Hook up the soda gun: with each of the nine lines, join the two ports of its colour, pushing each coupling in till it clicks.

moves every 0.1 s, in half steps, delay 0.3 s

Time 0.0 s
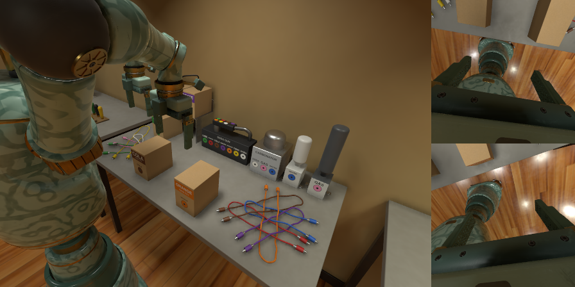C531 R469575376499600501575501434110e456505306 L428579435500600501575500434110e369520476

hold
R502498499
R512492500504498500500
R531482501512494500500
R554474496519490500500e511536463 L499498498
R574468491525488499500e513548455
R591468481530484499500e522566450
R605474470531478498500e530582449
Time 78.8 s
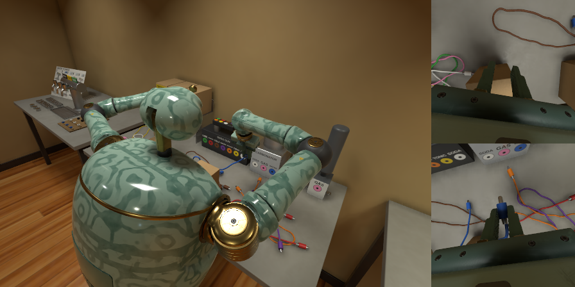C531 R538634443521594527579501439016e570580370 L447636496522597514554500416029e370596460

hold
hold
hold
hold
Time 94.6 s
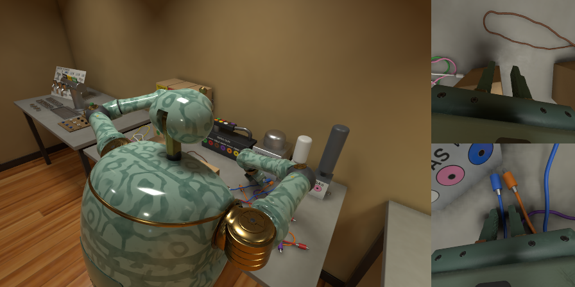C531 R559682452544587524549500413020e569610378 L452636493522597514554500416029e375596457

hold
R500500500500500500480
hold
hold
hold
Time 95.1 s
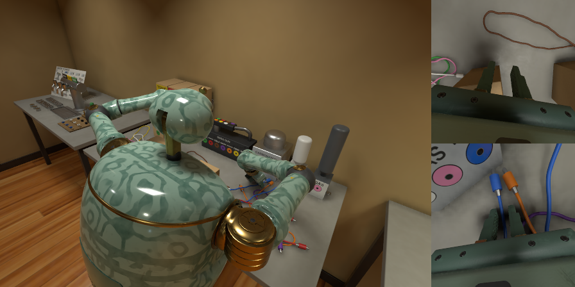C531 R560683452543587525549500413020e569611378 L452636493522597514554500416029e375596457

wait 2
R495494499500498500500
R488488500500496500500
R478478502500490500500
R465472504500482500500
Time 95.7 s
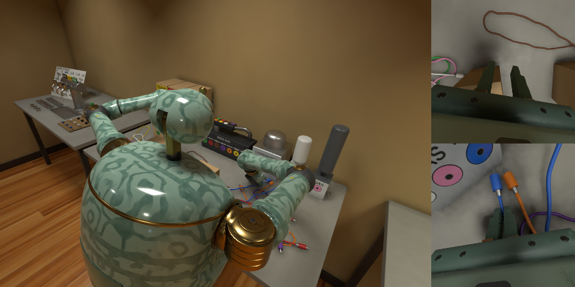C531 R560683453543587525549500413005e569611378 L452636493522597514554500416029e375596457

R453476511500472500500
R443486522500462500500
R435496532500454500500
R432502534500452500500
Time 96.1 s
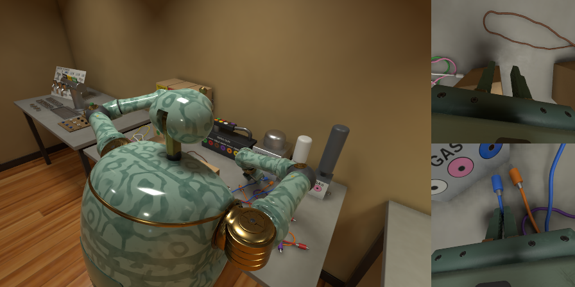C531 R555679453542587528556500417005e569609379 L452636493522597514554500416029e375596457

R433504533500452500500
R440506528500456500500
R450516522500466500500
R467522515500478500500
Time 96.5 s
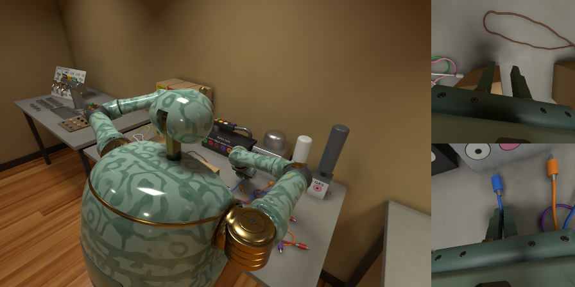C531 R541677459531586540580500439005e566610381 L452636493522597514554500416029e375596457

R481520507501488502500
R490514503501494502517
R496508500
hold
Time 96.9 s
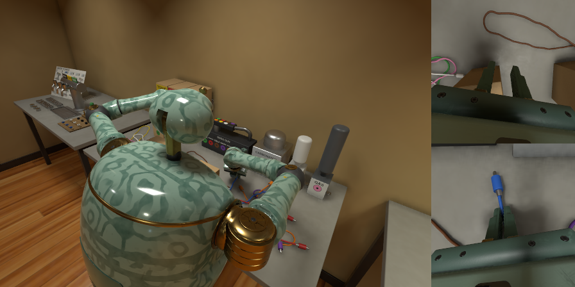C531 R531681465520586546592499462005e563614383 L452636493522597514554500416029e375596457

hold
hold
hold
R499502498
